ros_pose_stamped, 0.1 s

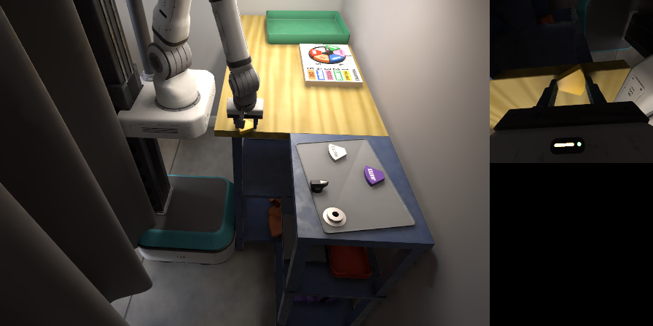R 316 -113 880, 0 34 -94, -100 0 0, 50. Base. Camera 365 -912 1517, -5 70 -72, 100 6 0
pose: {position: {x: 0.3159, y: -0.1128, z: 0.8804}, orientation: {x: -0.697, y: 0.695, z: 0.123, w: 0.125}}
gripper: {position: 0.0504}
base: {forward: 0.0000, left: 0.0000, turn_left: 0.000}

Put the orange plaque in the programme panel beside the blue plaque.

pose: {position: {x: 0.3160, y: -0.1128, z: 0.8763}, orientation: {x: -0.697, y: 0.696, z: 0.122, w: 0.125}}
gripper: {position: 0.0455}
